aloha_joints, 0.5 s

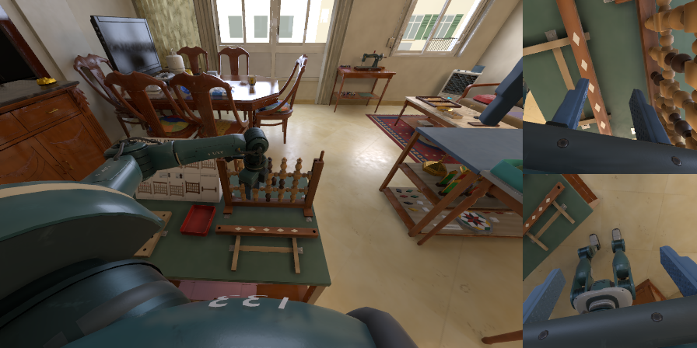R joints 152 27 -121 89 -38 97 -131, 393 -138 590, 0 0 -100, 0 -100 0, 110. L joints 63 54 -70 102 -110 94 -43, 459 292 211, 2 9 -100, 100 4 2, 48. Torso joints 485. Base. Head 31 41. Camera 102 44 662, 65 39 -65, 52 -86 0
[1.101, 0.951, -1.216, 1.778, -1.916, 1.638, -0.753, 0.44, 2.657, 0.472, -2.112, 1.552, -0.658, 1.690, -2.279, 1.00, 0.485, 0.000, 0.000, 0.000, 0.541, 0.707]

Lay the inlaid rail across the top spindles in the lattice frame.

[0.898, 0.892, -1.215, 1.759, -1.984, 1.393, -0.376, 0.44, 2.656, 0.472, -2.112, 1.551, -0.658, 1.690, -2.279, 1.00, 0.485, 0.000, 0.000, 0.000, 0.540, 0.707]
